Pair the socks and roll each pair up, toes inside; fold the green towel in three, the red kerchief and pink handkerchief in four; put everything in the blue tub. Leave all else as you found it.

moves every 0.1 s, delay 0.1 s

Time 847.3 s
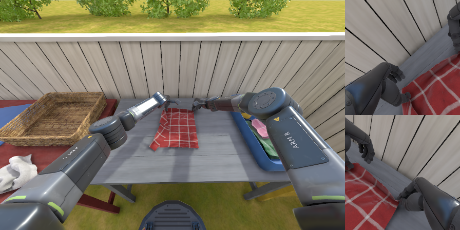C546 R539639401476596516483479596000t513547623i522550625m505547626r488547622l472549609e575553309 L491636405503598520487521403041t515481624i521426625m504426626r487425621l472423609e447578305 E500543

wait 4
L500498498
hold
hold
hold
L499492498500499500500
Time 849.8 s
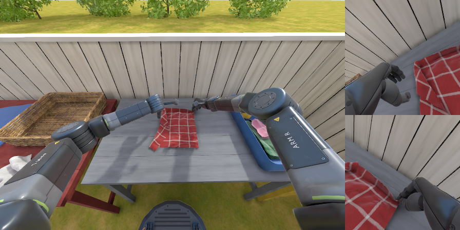C546 R539639401476596516483479596000t513547623i522550625m505547626r488547622l472549609e575553309 L478625375497599511525511404040t515481624i521426625m504426626r487425621l472423609e420580300 E500543

hold
hold
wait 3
L501499500
hold
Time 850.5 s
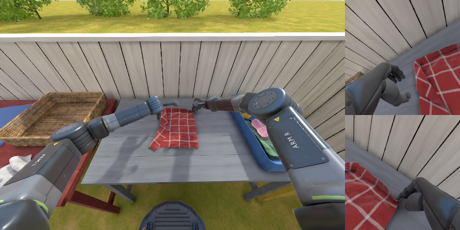C546 R539639401476596516483479596000t513547623i522550625m505547626r488547622l472549609e575553309 L477625374497599511526511404040t515481624i521426625m504426626r487425621l472423609e420580299 E500543

hold
hold
R500499500t505525486i497484492m500493495r500503500l500502501
R500499501t503505496i499500499m499506499r499511501l498511502
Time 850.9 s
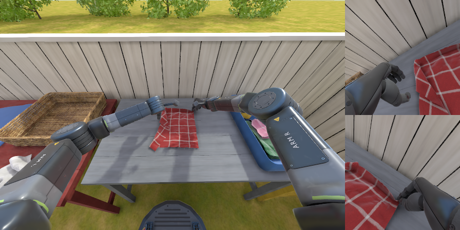C546 R539639401476596516483479596000t513547623i522550625m505547626r488547622l472549609e575553309 L477625374497599510526511404040t515481624i521426625m504426626r487425621l472423609e420580299 E500543

R499498501t502482501i500519501m499522500r499522502l499523501
R499497501t502474503i499522501m499522501r500521500l500524500
R500497501t503468504i499522500m500517501
R500497501t500480501i499513499m501511500r501508498l501508499
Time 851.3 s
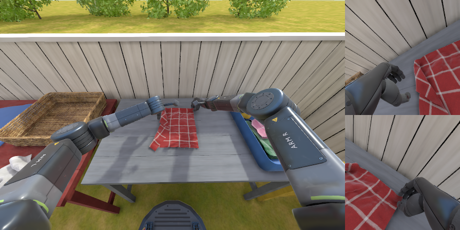C546 R539638402476596516483479596022t515530624i522567626m503567626r487568623l471572610e574554309 L477625374497599511526511404040t515481624i521426625m504426626r487425621l472423609e420580299 E500543

R500497501t500492500i499505499r500506499l501504499
R499497501
R499497501
R499496501
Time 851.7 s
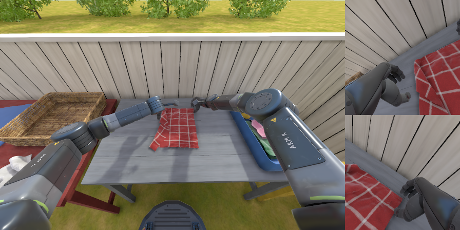C546 R539638403476596516483479596043t516518625i521575625m504575626r487575621l472578609e573554309 L477625374497599510526511404040t515481624i521426625m504426626r487425621l472423609e420580299 E500543

R500496502
R500495502
R499495501
R499495501
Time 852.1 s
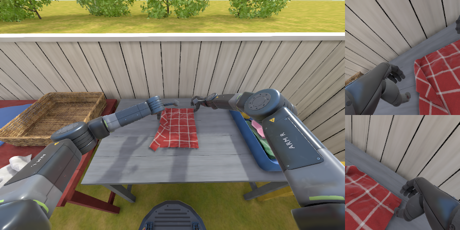C546 R539637404476596516483479596043t516518625i521575625m504575626r487576621l472578609e572554309 L477625374497599510526511404040t515481624i521426625m504426626r487425621l472423609e420580299 E500543

hold
R500498499
hold
hold
R500494498502500501500 L500499498500503500500t500501500i500499500m500499500r500499500
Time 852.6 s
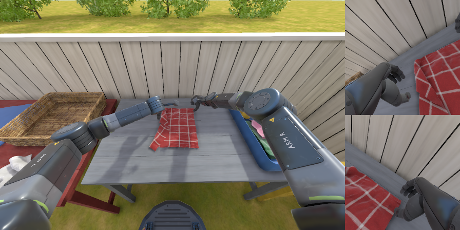C546 R539636405476596516483479596043t516518625i521575625m504575626r487576621l472578609e572554309 L477625374497599510526511404040t515481624i521426625m504426626r487425621l472423609e420580299 E500543

R500489496505500501500 L500499496500507500500
R501484493508500501500 L500499494501511500500
R501482490510500502500 L500499494502514499500
R501482488510500502500e532500490 L500499494502515499500
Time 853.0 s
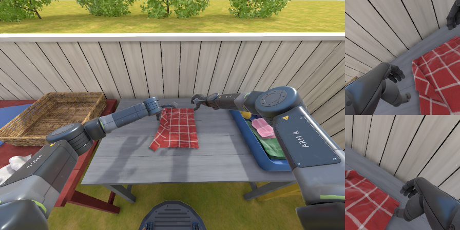C546 R539631403475594524483471594043t516518625i521575625m504575626r487576621l472578609e578552308 L478626373498599512515512402042t515482624i521425625m504425626r487424621l472423609e417580298 E500543

R500484486509500501500e525497491 L501498494502515500500
R498485484506501499500e516490494 L503498493502515500500
R497487480502502497500e511483495 L504499493502516499500
R497489476500502496500e509480495 L506499493502516499500
